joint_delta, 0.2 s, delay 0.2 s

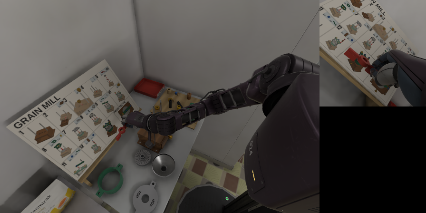R joints 18 32 -43 116 -22 -71 62, 518 -142 191, 47 -12 -87, 87 -13 48, 1, tips 15 52 95, 17 65 105, 3 68 105, -8 32 50, -18 32 45. Torso joints 802. Base. Camera 262 182 742, 22 -63 -74, -96 -29 -4

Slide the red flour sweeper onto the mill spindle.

R407702619698629459523499t501506496i500488499m500499500r500500500l500500500 B500500500
